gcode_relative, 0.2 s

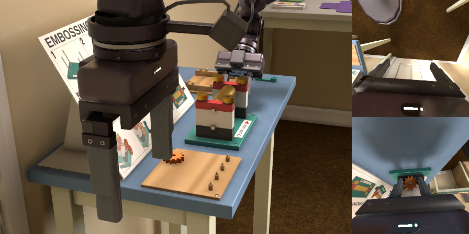R 527 -303 41, 0 70 -71, -100 0 0, 40. L 433 420 243, 0 0 -100, 0 100 0, 110. Base. Camera 242 810 484, 33 -86 -39, -94 -35 -2

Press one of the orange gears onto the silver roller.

T1 G91 G1 X-0.5 Y-2.7 Z-0.3 A0.0 B0.0 C0.0 S30.1
T2 G91 G1 X0.0 Y0.5 Z-0.1
